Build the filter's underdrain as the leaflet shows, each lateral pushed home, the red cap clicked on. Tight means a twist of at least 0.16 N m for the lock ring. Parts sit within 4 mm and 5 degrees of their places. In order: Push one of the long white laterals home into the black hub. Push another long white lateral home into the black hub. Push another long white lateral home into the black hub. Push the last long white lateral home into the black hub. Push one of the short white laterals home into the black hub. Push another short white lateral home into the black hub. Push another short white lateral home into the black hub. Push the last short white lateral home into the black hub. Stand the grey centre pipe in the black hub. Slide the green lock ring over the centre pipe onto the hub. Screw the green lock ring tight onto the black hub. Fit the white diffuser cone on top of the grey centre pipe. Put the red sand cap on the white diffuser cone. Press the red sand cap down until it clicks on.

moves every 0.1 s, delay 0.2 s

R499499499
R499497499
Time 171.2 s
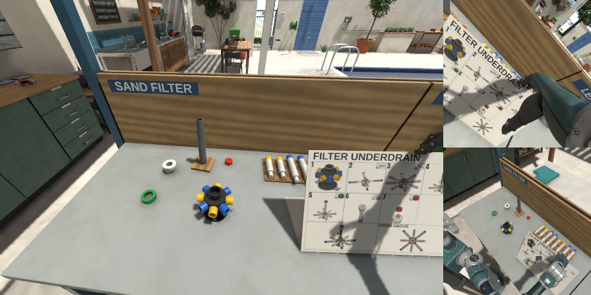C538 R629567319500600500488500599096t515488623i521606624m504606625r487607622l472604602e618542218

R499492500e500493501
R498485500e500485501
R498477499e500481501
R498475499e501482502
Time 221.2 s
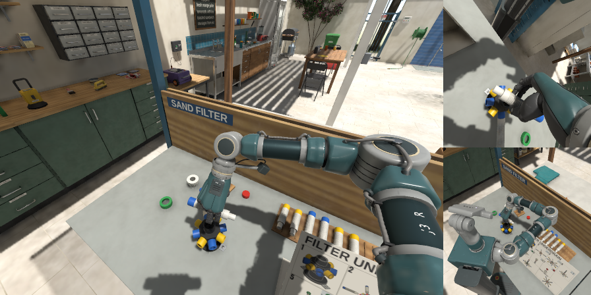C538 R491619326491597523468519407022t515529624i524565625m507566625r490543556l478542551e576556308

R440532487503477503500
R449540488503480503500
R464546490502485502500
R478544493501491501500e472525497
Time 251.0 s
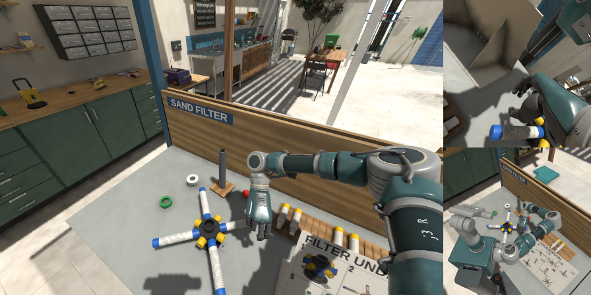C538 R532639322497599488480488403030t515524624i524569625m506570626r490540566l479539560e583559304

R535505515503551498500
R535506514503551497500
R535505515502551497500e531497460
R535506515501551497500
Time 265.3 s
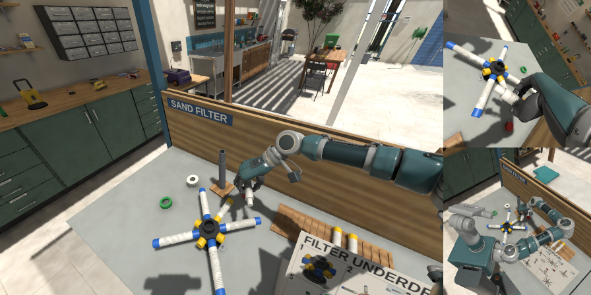C538 R518619347500600508400500493022t515529624i523566625m506565625r490542556l478541551e600553289

R427507495503469502500
R428514495503470502500e434518535
R432523496504472503500e432523528
R437534496503474503500e430528521
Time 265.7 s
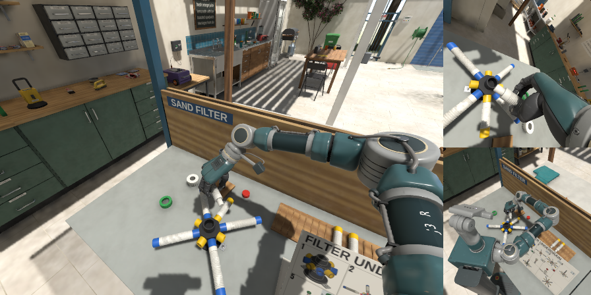C538 R489620346494599510413499451022t515529624i523566625m506565625r490542556l478541551e578554306

R449544496502478503500e439533511
R463550497502484502500e450534504
R479545498502491501500
R491536498
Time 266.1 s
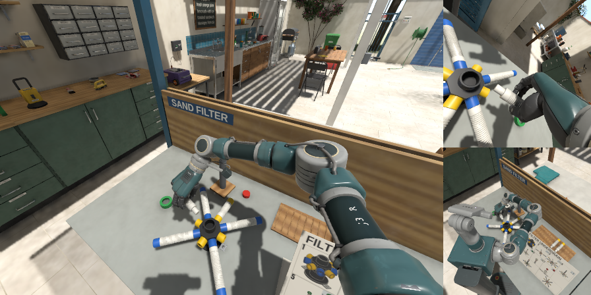C538 R465635345486599510435498424022t515529624i523566625m506565625r490542556l478541551e552565316

R497522499501499500500
R499509499
R499502499
hold
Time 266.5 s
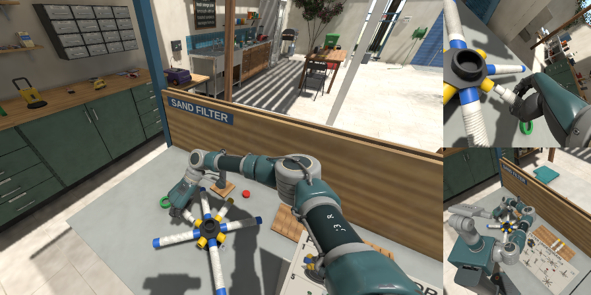C538 R461648345486598510439499421022t515529624i523566625m506565625r490542556l478541551e542574315

hold
Rt500526490i499487496r500501499
hold
hold
R503501498501499501500
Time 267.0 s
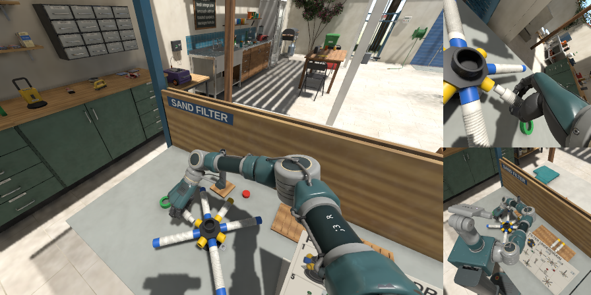C538 R461648345486598510439499421022t515529624i523566625m506565625r490542556l478541551e542575315

R506502497501498501500
R506502497
R503500497
R501498498
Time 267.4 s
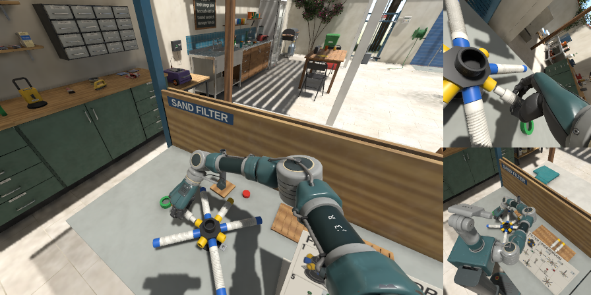C538 R463648345485598511440500420022t514529624i523565625m506565625r490543556l478541551e543575315

hold
R500499499499498498500
R500502497497497495500t503526490
R500505495495495491500
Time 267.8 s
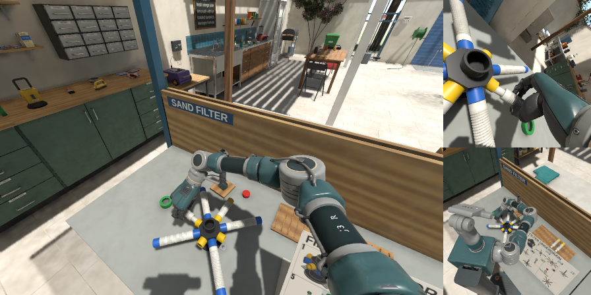C538 R464648345484598511440500420022t514529624i523565625m506565625r490543556l478541551e544575315

R502507493494494489500
R506505492495495491500
R509502491497497495500
R509500493
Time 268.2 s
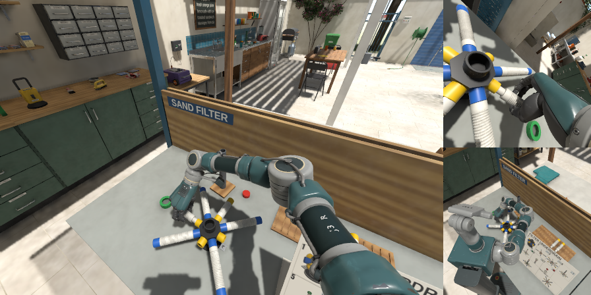C538 R465650343494600504445500416021t514529624i523566625m506565625r490543556l478541551e537575315

R505500496499499499500
R501500498
Re496498500
hold
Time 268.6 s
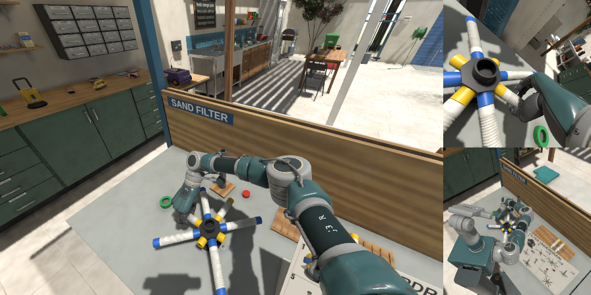C538 R467651341498600501448500415021t514529624i523566625m506565625r490543556l478541551e537575315

hold
hold
Rt501514496i499494498m500493497
Rt501500500i500499500m500499500
Rt500499500i500501500m500501500
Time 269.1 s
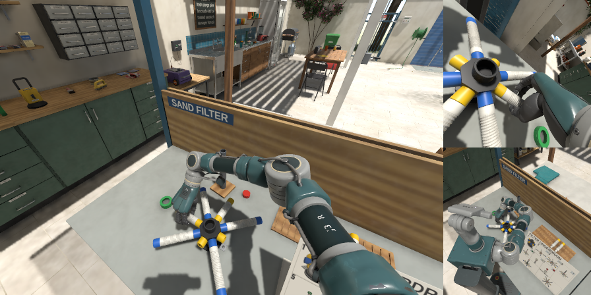C538 R468651341499600500448500415022t514529624i523566625m506565625r490543556l478541551e537575315

Rt500499500i500502500m500502500
Rt500499500i500502500m500502500
Ri500502500m500502500
R500494498
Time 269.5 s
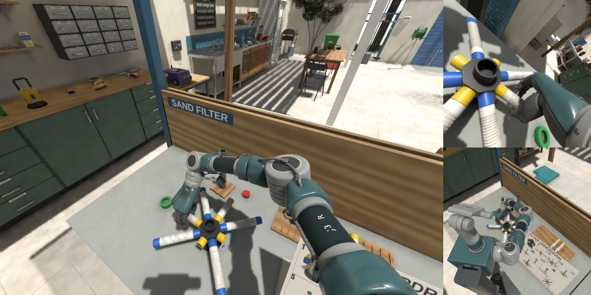C538 R468651340499600500448500415026t514526624i523568625m506567626r490543556l478541551e537575315

R500484498500501500500t500499500r500500501
R507469498501503500500i500499500r500499502l500499501
R517455496500506500500t501499500r500498506l501498505e533472503
R533449493500510500500r500499505l500499504e550467500
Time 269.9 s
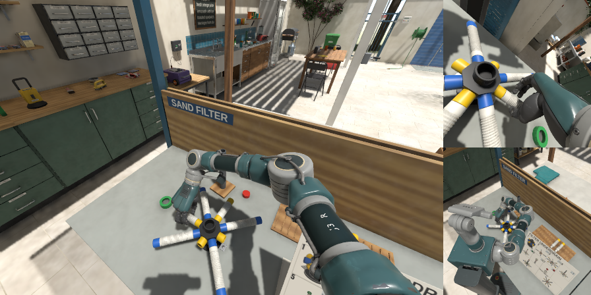C538 R468647340499600500447500415029t514525624i523569625m506569626r490543556l478541551e538573316

R546452491500514500500i500501500r500499503l501498504e564468492
R557461489500518500500r500500502l501499504e572474483
R563470488499520500500r500500502l501500504e574481475
R566477488499520500500m501500499r500500502e571485466
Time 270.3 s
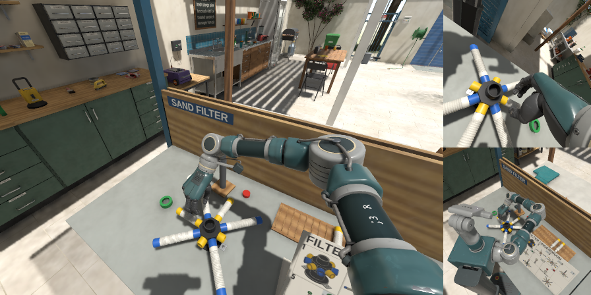C538 R483628338499600502435500424029t515525624i523569625m506569626r490541561l478539556e558560315

R567484487499521499500r500500502e568491459
R567488488499521499500m501500500r500500502l500500501e562493454
R568492487499521499500e558498448
R569495487499521500500r500499501e553501442
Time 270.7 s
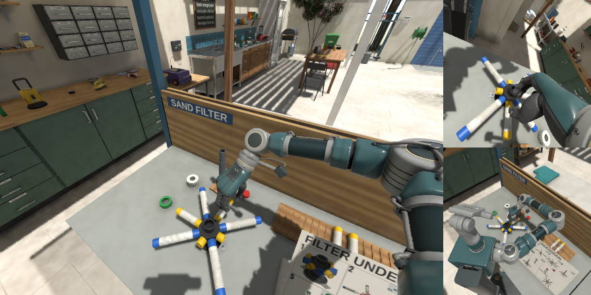C538 R510620333499600501415500447029t515525624i523570625m506569625r490541564l479539559e586554301

R570496488500522500500r500499501e546502440
R569499488500522499500
R569499488500522499500
R569503487499521499500
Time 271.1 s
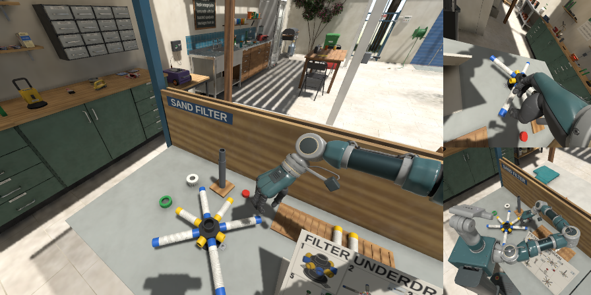C538 R538617328499600501403499474029t515525624i523570625m507569625r490540566l479539560e608553278

R569504488499521499500
R568507488499521499500
R568510488500521500500
R568515488500521500500
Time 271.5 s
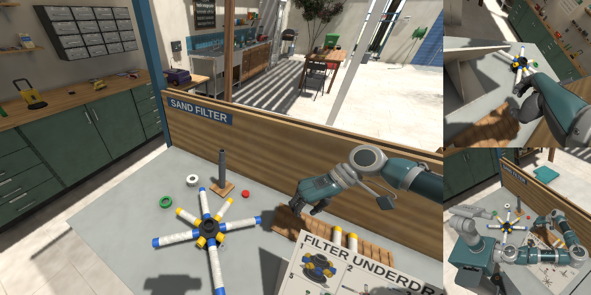C538 R566619323500600500400500504029t515525624i523570625m507569625r490540566l479539560e618556253

R567519489500521499500e502506465
R563527489500520499500e501505475
R558535490500518499500e500504485
R548542491500515499500e499502495
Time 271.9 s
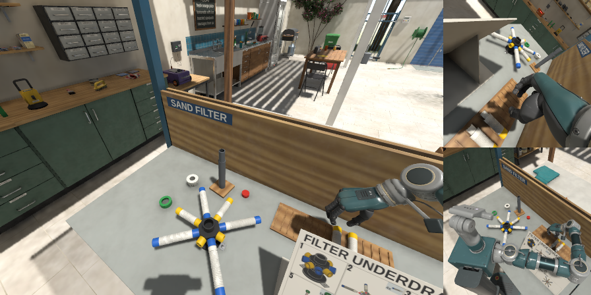C538 R594625318500600500406500533029t515525624i523570625m507569625r490540566l479539560e620558236

R534547493500511499500
R520543496500507499500
R509534498
R503520499
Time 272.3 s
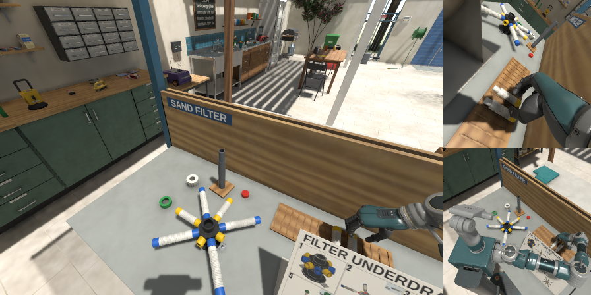C538 R612644315500600500414500551029t515525624i523570625m507569625r490540566l479539560e620560233

R499508499
R499502499
hold
hold
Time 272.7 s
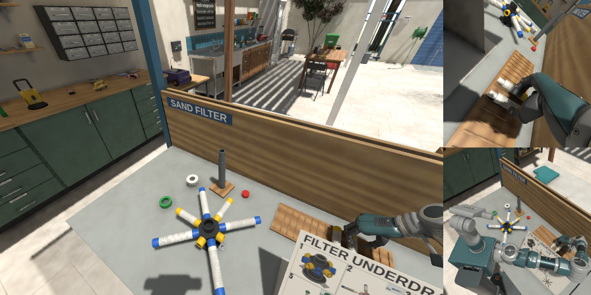C538 R613651314500600500415500552029t515525624i523570625m507569625r490540566l479539560e620560237

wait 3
R498506498
R498513497
R498518498500501500500
R499518499
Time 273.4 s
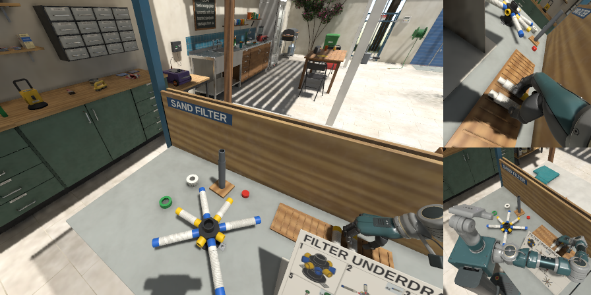C538 R613653314500600500415500552029t515525624i523570625m507569625r490540566l479539560e620560238

R499515499
R499510498
R499505498501500500500
Rm500502500
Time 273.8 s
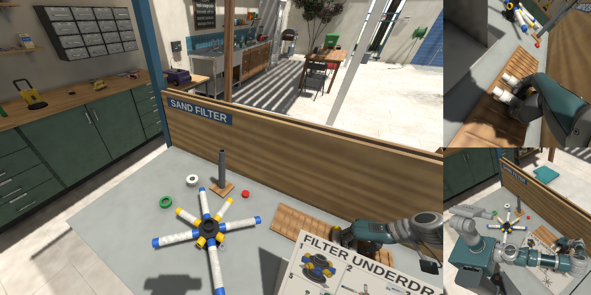C538 R613660314500600500415500553029t515525624i523570625m507568625r490540566l479539560e620560243

Rm499503500
Rm499504501
hold
hold
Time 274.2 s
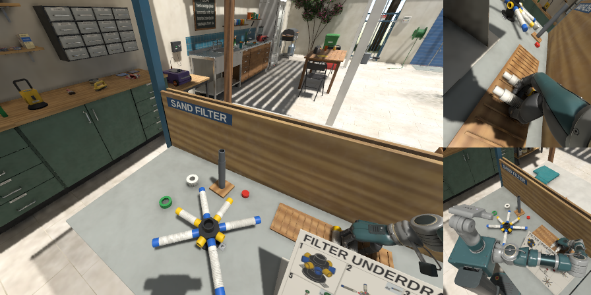C538 R613661314500600501415499553029t515525624i523570625m506567624r490540566l479539560e620560244

Rm500504501
Rt500503501i500497501m500502501
Rt500504500i500496500
Rt500504500i500495500m500501500
Rt500505500i500499500
Rt501507498i500496499m500497499
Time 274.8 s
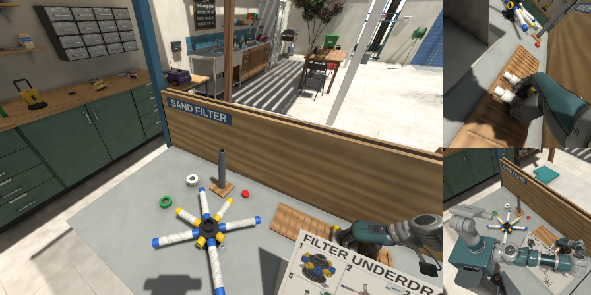C538 R613661314500600501415499553026t515527625i523568626m506568625r490540566l479539560e620560244

Rt502518495i499490497m500492498r500500497l500500497
Rt503527490i498485495m500488496l501500497
R498499499m500488496r500500497
R497495499t503527490i498485496m499488496r500500497l501501497
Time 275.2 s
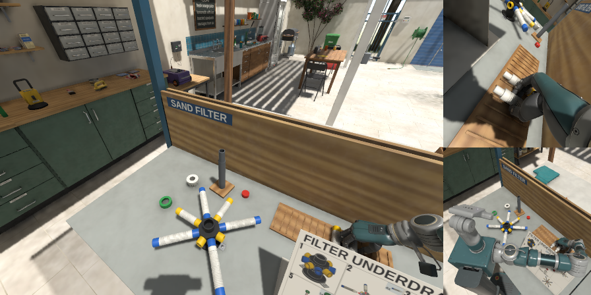C538 R613661314500600501415499553022t515529624i524567625m506567625r490540564l478539558e620560244

R497485500
R494471505r500500497l500500498
R486455513500501500500m500488495r500501497l500500498
R475448523500502500500
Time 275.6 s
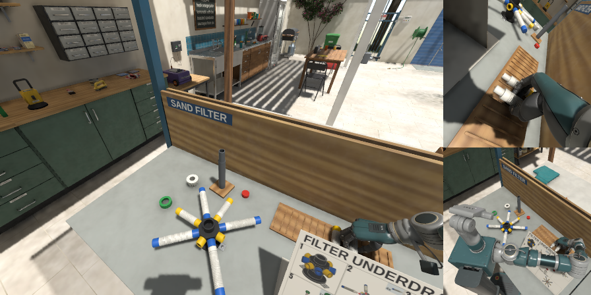C538 R613658314500600500415500553022t515530624i523566626m506566625r490540561l479540555e620560242

R465450533500503499500r500501498l500501498
R456459539500505499500
R448468541500508499500r500501498l500501498
R443475539500512498500
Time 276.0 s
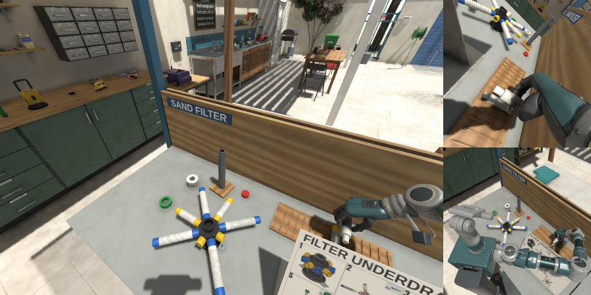C538 R603639326501600501417500555022t515529624i523566626m506566625r490541558l479540553e620559239

R439482533500515497500
R440487525500517497500t502527489r499502499l500501500
R444492515500519497500
R449495508499520497500
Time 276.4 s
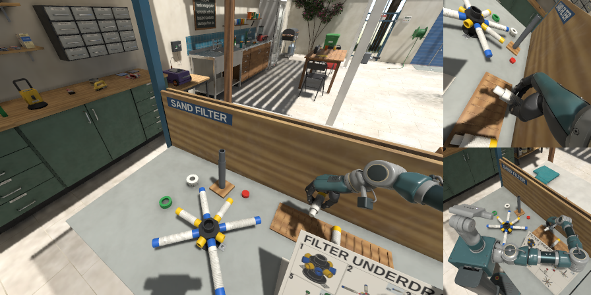C538 R580629341504600500427503569022t515529624i523566626m506566625r490542556l478541551e619557249

R453497502499520497500
R455499497499521496500
R455501491498524496500
R452502485498527495500e484497538
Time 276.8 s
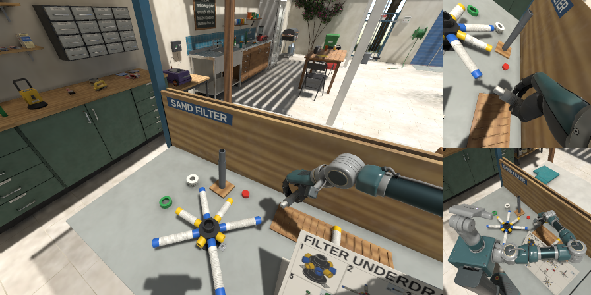C538 R561628344509600497448507585021t515530624i523566626m506566625r490543556l478542551e616557260

R449504479497531495500e476497546
R447506472496534495500e467499554
R447509463495538495500e455505558
R449513457494540495500e447509559
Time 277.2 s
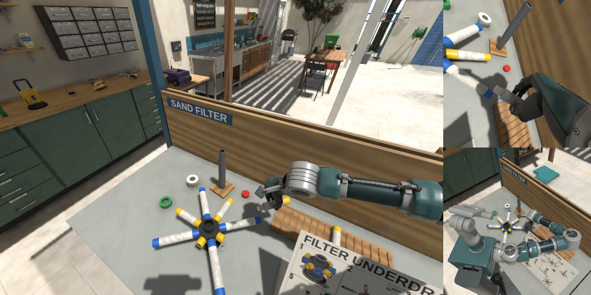C538 R541629338512599489485513598021t515530624i523566626m506566625r490543556l478542551e610556275

R453518453493539496500e442513553
R460523455493535497500e446519541
R470527461494528498500e457523527
R479529470495521499500e469524516
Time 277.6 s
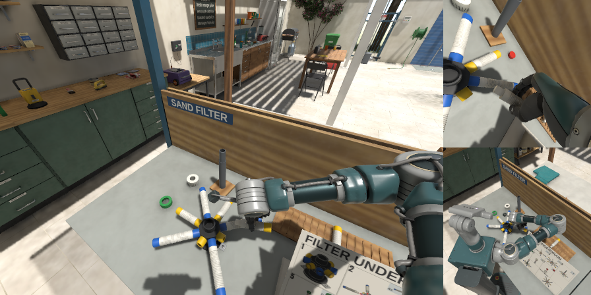C538 R521635321508597476537520591021t515530624i523566626m506566625r490543556l478542551e590559298

R488527482497512500500
R494520491498506500500
R498511496
R499504498
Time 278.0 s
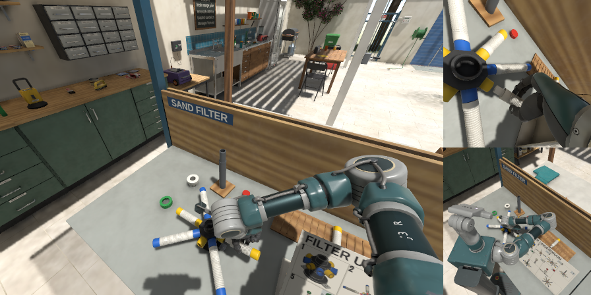C538 R513646311502595469558524578021t515530624i523566626m506566625r490543556l478542551e577568307

hold
hold
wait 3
R497500500501501500500
R495500502501502500500
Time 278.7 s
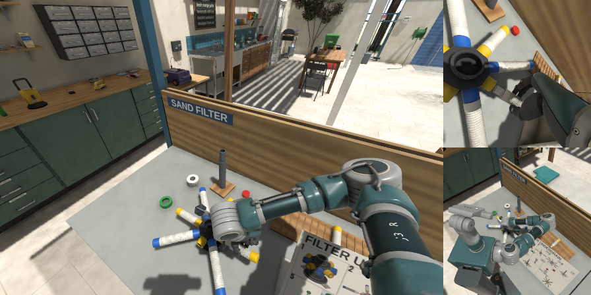C538 R513648311501595469559524577021t515530624i523566626m506566625r490543556l478542551e576570307

R494500502
R496499501
R498498500
R498497499t503526490i498485495
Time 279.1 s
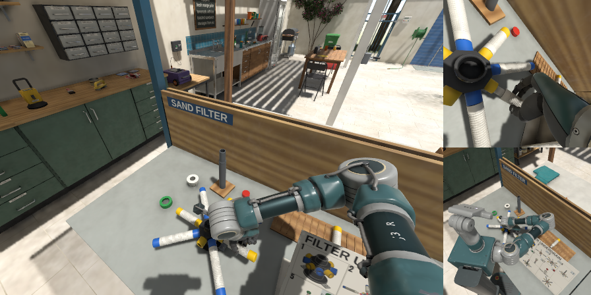C538 R512648312501595469560524576021t515530624i523566626m506566625r490543556l478542551e574570307

R498499499502500502500
R498502500504499505500
R498506501506498509500
R496507502507497512500
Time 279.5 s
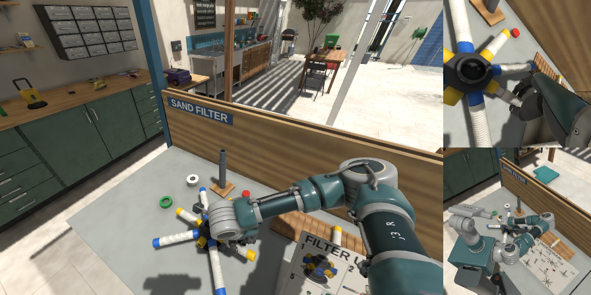C538 R511648312499596471560524576021t515530624i523566626m506566625r490543556l478542551e574570307

R493505504505498510500
R490502505503498506500
R490501505502499502500
R493500502
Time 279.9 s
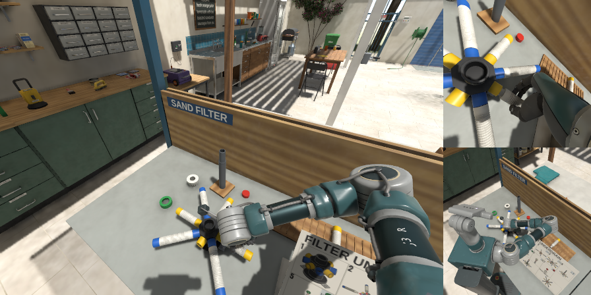C538 R509650314487597478554525580021t515530624i523566625m506566625r490543556l478542551e580572304

R497500500
hold
hold
Rt502514496i499492498m500494498
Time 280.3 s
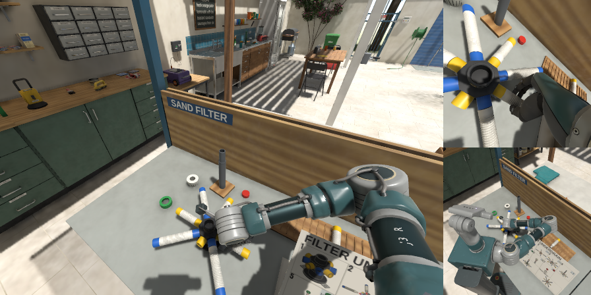C538 R507650315487597479553525581021t514530624i523566625m506566625r490543556l478542551e578572305

Rt501500500i500500501m500499500
Rt500499500i500501500m500501500
Rt500499500i500502500m500502500
Rt500499500m500502500
Ri500502500m500502500
